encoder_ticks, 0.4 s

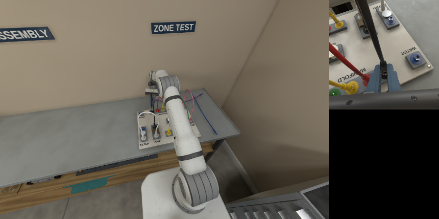R joints -3 61 56 16 105 -159, 629 89 87, -66 24 -72, 34 94 0, 10. Torso joints 462. Base. Head -13 46. Camera 2 132 675, 68 -16 -72, -22 -97 0
2015,2737,2680,2233,3245,244,10,462,0,0,2048,1901,2571

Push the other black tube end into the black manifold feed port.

2015,2745,2685,2232,3232,241,0,462,0,0,2048,1902,2571
